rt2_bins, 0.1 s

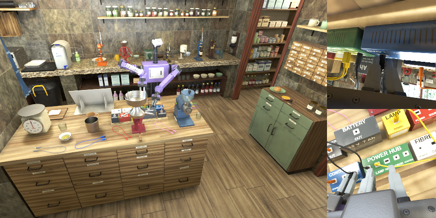R 621 -242 220, 52 -10 -85, -19 -98 0, 27. L 652 -127 78, 73 -42 -53, 50 87 0, 11. Base. Camera 2397 -405 1128, -83 19 -53, 21 98 1

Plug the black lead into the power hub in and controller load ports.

0 128 128 128 128 128 128 181 128 128 126 128 128 128 255 128 128 128
